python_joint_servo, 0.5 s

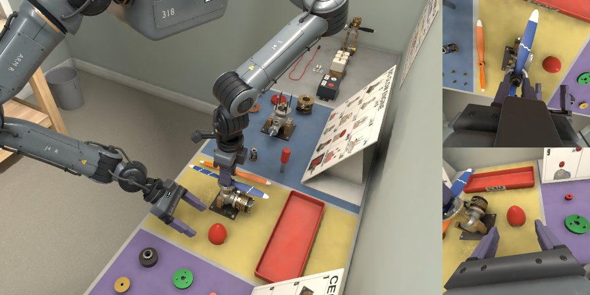R joints 3 62 -72 110 25 -13 -137, 351 -216 56, 70 42 -58, 51 -86 0, 76. L joints 83 -9 -117 90 -65 -6 -146, 337 -87 130, 0 0 -100, 42 -91 0, 28. Torso joints 671. Base. Camera 759 -510 838, -52 48 -71, 67 74 2
right.servo_j([0.049, 1.083, -1.261, 1.914, 0.434, -0.233, -2.398])
right.gripper.move(0.076)
left.servo_j([1.455, -0.156, -2.037, 1.564, -1.126, -0.112, -2.556])
left.gripper.move(0.028)
torso.move(0.671)
base.move(0.000, 0.000, 0.000)

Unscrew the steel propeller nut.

left.servo_j([1.454, -0.149, -2.036, 1.567, -1.120, -0.113, -2.558])
left.gripper.move(0.000)
